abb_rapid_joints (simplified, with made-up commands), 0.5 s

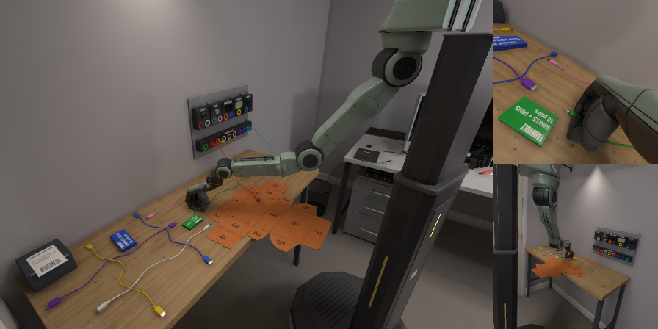R joints -52 31 54 -9 -47 34, 518 570 -3, -9 19 -98, 90 43 0, 1, tips 22 40 129, 24 68 131, 8 53 89, -14 48 80. Torso joints 718. Base. Camera -363 879 689, 74 -50 -45, -56 -83 0
MoveAbsJ [-52.1,31.4,53.5,-9.4,-47.3,34.4], v10, fine, tool0;
g_MoveTo 0.5;
Set_thumb [22.2,40.5,128.5];
Set_index [24.4,67.6,131.0];
Set_middle [8.3,52.6,89.3];
Set_ring [-13.6,48.5,79.6];
Set_torso [718.2];
Set_base [0.0,0.0,0.0];

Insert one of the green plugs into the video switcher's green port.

MoveAbsJ [-52.0,30.0,58.1,-8.4,-50.5,33.0], v40, fine, tool0;
g_MoveTo 0.0;
Set_thumb [24.2,56.8,120.6];
Set_index [28.0,51.4,120.5];
Set_middle [8.2,52.9,82.5];
Set_ring [-13.7,48.5,73.6];
Set_base [0.2,0.0,0.0];
